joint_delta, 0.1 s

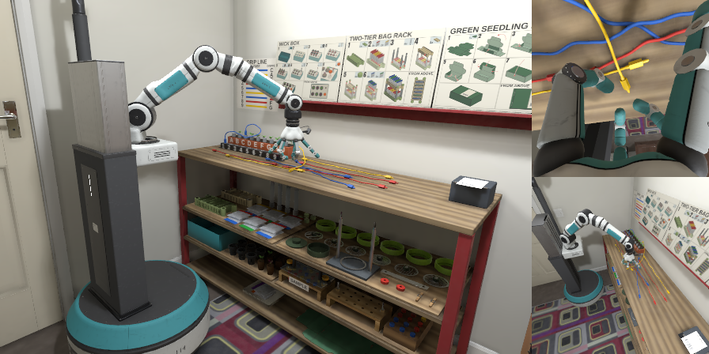R joints 38 44 76 2 59 117, 577 -382 841, 3 1 -100, -91 -40 -3, 40, tips 0 -28 133, 113 -37 129, 16 22 132, -17 22 133, -113 -37 129. Torso joints 562. Base. Camera -622 -1312 1173, 71 65 -27, 68 -74 2

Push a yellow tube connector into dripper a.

R495522494499479485499t500500500i501499499m500500500r500500500l499500499 B500500500
